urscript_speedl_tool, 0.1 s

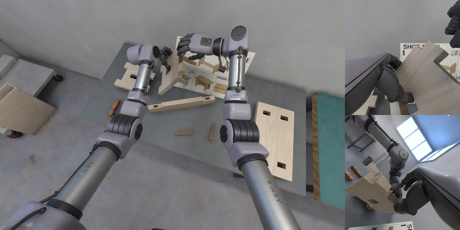R 58 498 483, -47 80 37, -85 -52 5, 44, tips 15 17 124, 23 76 126, 5 76 125, -13 77 122, -34 78 109. L -10 608 543, 59 80 -4, -5 0 -100, 75, tips 15 -2 125, 25 -91 125, 5 -92 125, -15 -91 121, -36 -86 110. Base. Camera 831, 0 93 36, 100 0 0

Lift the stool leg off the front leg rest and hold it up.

speedl(in_tool([0.036, -0.009, 0.087, -0.01, -0.04, -0.02]), a=5) # right
rq_move(158) # right
set_thumb([0.000, 0.017, 0.000]) # right
set_index([-0.013, -0.030, 0.000]) # right
set_middle([0.000, -0.031, 0.000]) # right
set_ring([0.003, -0.030, 0.000]) # right
set_little([0.006, -0.027, 0.000]) # right
speedl(in_tool([0.000, 0.000, 0.000, 0.00, 0.00, 0.00]), a=5) # left
rq_move(96) # left
set_thumb([0.000, 0.000, 0.000]) # left
set_index([0.000, 0.000, 0.000]) # left
set_middle([0.000, 0.000, 0.000]) # left
set_ring([0.000, 0.000, 0.000]) # left
set_little([0.000, 0.000, 0.000]) # left
set_base([0.000, 0.000, 0.00])
